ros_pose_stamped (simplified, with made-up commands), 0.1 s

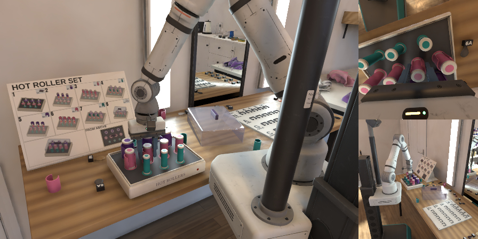R 280 381 74, -1 0 -100, -11 99 0, 36. Base. Camera -446 467 533, 88 -23 -41, -24 -97 3
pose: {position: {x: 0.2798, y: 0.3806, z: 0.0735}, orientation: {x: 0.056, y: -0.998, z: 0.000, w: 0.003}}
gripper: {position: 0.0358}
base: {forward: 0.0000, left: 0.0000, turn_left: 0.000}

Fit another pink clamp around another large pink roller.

pose: {position: {x: 0.2798, y: 0.3806, z: 0.0726}, orientation: {x: 0.056, y: -0.998, z: 0.000, w: 0.004}}
gripper: {position: 0.0470}
